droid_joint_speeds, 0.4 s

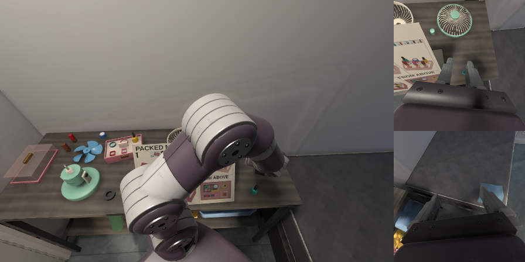R joints 93 -15 33 140 88 47 29, 211 -425 262, 71 -27 -65, -35 -94 0, 94. L joints -22 -6 41 109 110 -30 111, 442 143 238, 52 29 -81, 46 -89 -2, 33. Torso joints 728. Base. Head 42 46. Camera 1 53 805, 52 46 -72, 66 -75 0

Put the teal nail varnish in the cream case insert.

[0.00, 0.00, 0.00, 0.00, 0.00, 0.00, 0.00, 0.00, -0.17, 0.27, 0.74, -0.64, -0.72, 0.07, 0.80, 0.65, 0.000, 0.000, 0.000, 0.000, 0.00, 0.00]
